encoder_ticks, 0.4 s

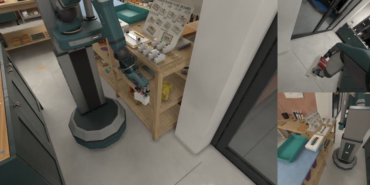R joints -15 46 113 -16 0, 585 153 874, 0 0 -100, 97 25 0, 27, tips 15 16 124, 15 70 125, 7 45 64. Torso joints 710. Base. Camera 1119 -213 1486, -61 39 -68, 56 82 -3
1882,2576,3333,1860,2049,27,15,16,124,15,70,125,7,45,64,710,0,0,2048

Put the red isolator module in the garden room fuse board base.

1881,2584,3329,1856,2049,11,16,32,121,17,54,121,7,45,64,754,0,0,2048
